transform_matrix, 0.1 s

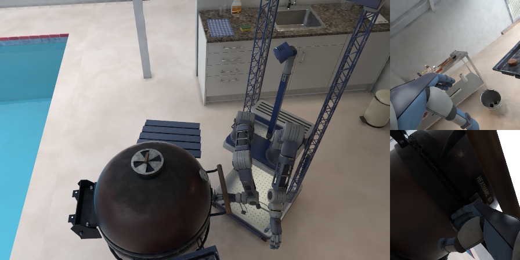R 617 -20 259, 32 -54 -78, 40 -67 62, 44, tips 12 8 104, 18 68 105, 2 62 104, -11 70 102. L 755 361 505, 39 1 -92, -66 -70 -29, 81, tips 12 11 103, 18 -89 104, 4 -89 105, -11 -90 102. Camera 1501 472 2016, -53 -42 -74, -62 79 0
right matrix: 0.862 0.397 0.316 0.617 0.507 -0.672 -0.539 -0.020 -0.002 0.625 -0.781 0.259; gripper: 0.044; thumb: 0.012 0.008 0.104; index: 0.018 0.068 0.105; middle: 0.002 0.062 0.104; ring: -0.011 0.070 0.102
left matrix: 0.647 -0.655 0.390 0.755 -0.716 -0.698 0.014 0.361 0.263 -0.288 -0.921 0.505; gripper: 0.081; thumb: 0.012 0.011 0.103; index: 0.018 -0.089 0.104; middle: 0.004 -0.089 0.105; ring: -0.011 -0.090 0.102

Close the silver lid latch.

right matrix: 0.861 0.403 0.312 0.622 0.509 -0.678 -0.530 -0.025 -0.002 0.615 -0.789 0.257; gripper: 0.051; thumb: 0.013 0.008 0.104; index: 0.017 0.072 0.106; middle: 0.003 0.073 0.106
left middle: 0.004 -0.090 0.105
